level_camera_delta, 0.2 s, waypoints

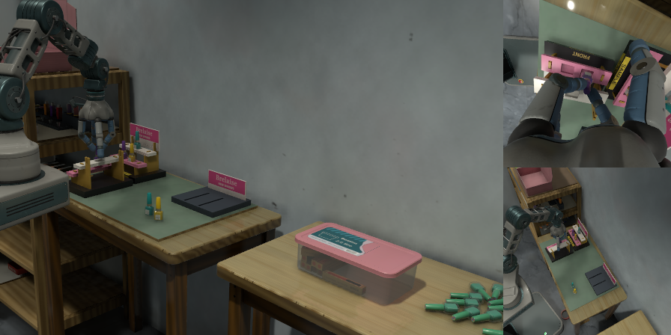R -497 494 1868, 0 100 1, 94 0 34, 7, tips 0 -13 157, 98 0 156, 0 13 157, -99 0 155. Camera 635, 1 28 96, 100 -4 0

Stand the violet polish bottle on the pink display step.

R499505500500500500493t500510495i500500500m500484491r500500500
